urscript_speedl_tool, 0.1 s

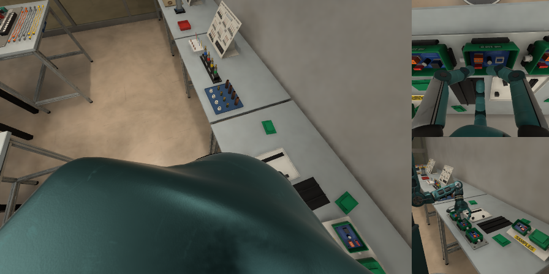R 317 779 15, 23 97 5, 21 -10 97, 27, tips 0 -22 153, 19 11 152, -19 11 153. Base. Camera 859, 0 90 43, 100 0 0

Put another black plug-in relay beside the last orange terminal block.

speedl(in_tool([-0.105, 0.229, 0.076, -0.25, -0.03, -0.49]), a=5)
rq_move(209)
set_thumb([0.000, 0.000, 0.000])
set_index([0.000, 0.000, 0.000])
set_middle([0.000, 0.000, 0.000])
set_base([0.000, 0.000, 0.00])
